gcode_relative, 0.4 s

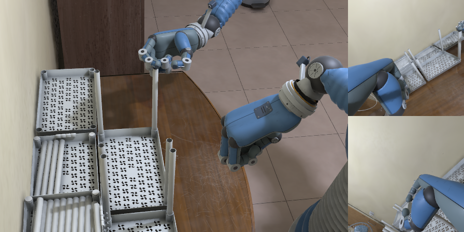R 777 -200 979, 14 99 0, 99 -14 1, 13, tips 30 48 176, 31 104 180, 11 70 119, -18 64 106. L 648 220 994, 0 0 -100, -100 0 0, 0, tips 37 -70 129, 32 -76 198, 10 -70 120, -18 -65 106. Camera 989 1123 1978, -13 -73 -67, -99 15 4

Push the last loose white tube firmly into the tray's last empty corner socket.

T1 G91 G1 X-6.7 Y-42.5 Z24.0 A0.0 B0.0 C0.0 S11.4
T1 M100 (index) 3.3 -2.8 -0.3
T2 G91 G1 X-0.6 Y0.1 Z0.4
